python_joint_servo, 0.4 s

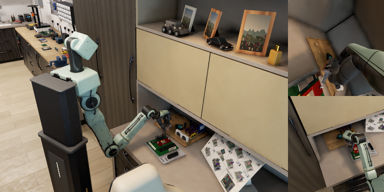R joints 26 9 121 9 -76 -36, 606 -219 124, 25 -35 -90, 97 12 23, 35, tips 20 18 149, 19 89 150, 8 54 76, -13 51 67. Torso joints 552. Base. Camera -702 -895 1148, 73 49 -47, 56 -83 1
arm.servo_j([0.454, 0.160, 2.106, 0.161, -1.330, -0.627])
arm.gripper.move(0.035)
arm.move_thumb(0.020, 0.018, 0.149)
arm.move_index(0.019, 0.089, 0.150)
arm.move_middle(0.008, 0.054, 0.076)
arm.move_ring(-0.013, 0.051, 0.067)
torso.move(0.552)
base.move(0.000, 0.000, 0.000)

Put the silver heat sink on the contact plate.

arm.servo_j([0.365, 0.135, 2.162, -0.171, -1.441, -0.383])
arm.gripper.move(0.019)
arm.move_thumb(0.020, 0.042, 0.145)
arm.move_index(0.023, 0.065, 0.145)
arm.move_ring(-0.013, 0.051, 0.068)
